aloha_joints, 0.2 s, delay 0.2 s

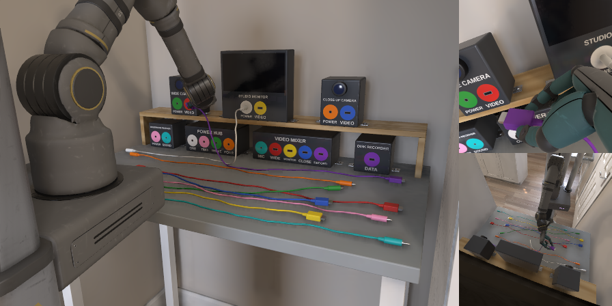R joints 8 36 -2 109 -45 -41 103, 621 32 182, 45 78 -43, 86 -51 -4, 8, tips 12 25 104, 15 53 105, 6 38 52. Torso joints 579. Base. Camera -433 -444 363, 91 32 -28, 32 -95 -3
[0.134, 0.636, -0.041, 1.895, -0.794, -0.715, 1.795, 0.10, 0.012, 0.025, 0.104, 0.015, 0.053, 0.105, 0.006, 0.038, 0.052, 0.579, 0.000, 0.000, 0.000]

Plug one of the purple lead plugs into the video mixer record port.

[0.148, 0.535, -0.148, 2.023, -0.475, -0.698, 1.693, 0.00, 0.014, 0.035, 0.101, 0.015, 0.042, 0.101, 0.006, 0.038, 0.052, 0.579, 0.000, 0.000, 0.000]
